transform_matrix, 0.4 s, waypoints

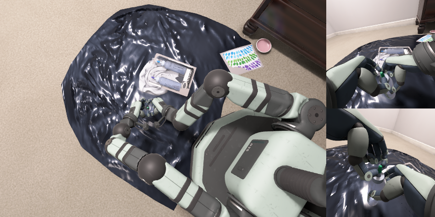R 534 42 102, 34 45 -82, 81 -59 1, 23, tips 12 14 104, 12 62 105, 6 38 53, -8 36 46. L 534 46 148, -40 -40 -82, -71 70 0, 11, tips 15 -23 91, 14 -56 91, 5 -36 63, -8 -34 55. Camera 393 101 1122, 9 -10 -99, -81 -59 -1
right matrix: 0.484 0.806 0.342 0.534 0.667 -0.592 0.453 0.042 0.567 0.009 -0.824 0.102; gripper: 0.023; thumb: 0.012 0.014 0.104; index: 0.012 0.062 0.105; middle: 0.006 0.038 0.053; ring: -0.008 0.036 0.046
left matrix: -0.578 -0.710 -0.402 0.534 -0.586 0.704 -0.401 0.046 0.568 0.004 -0.823 0.148; gripper: 0.011; thumb: 0.015 -0.023 0.091; index: 0.014 -0.056 0.091; middle: 0.005 -0.036 0.063; ring: -0.008 -0.034 0.055

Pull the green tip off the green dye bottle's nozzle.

right matrix: 0.484 0.806 0.342 0.534 0.667 -0.592 0.453 0.041 0.567 0.009 -0.824 0.102; gripper: 0.008; thumb: 0.014 0.036 0.099; index: 0.015 0.041 0.099; middle: 0.005 0.038 0.053
left matrix: -0.578 -0.710 -0.402 0.533 -0.586 0.704 -0.401 0.047 0.568 0.004 -0.823 0.143; index: 0.014 -0.056 0.092
